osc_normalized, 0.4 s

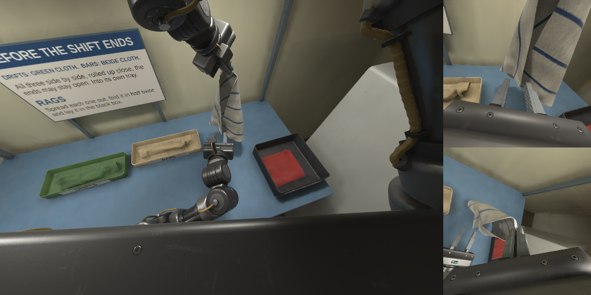R 566 -46 419, 46 -43 -77, 54 -55 63, 2. L 500 -14 170, 96 -8 -28, -9 -100 0, 32. Base. Head -3 57. Camera 120 -3 671, 54 -3 -84, -5 -100 0

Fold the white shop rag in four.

[0.000, 0.000, 0.000, 0.000, 0.000, 0.000, 1.00, 0.122, -0.004, -0.030, -0.002, -0.008, 0.002, 0.42, 0.000, 0.000, 0.000, 0.000, 0.000]
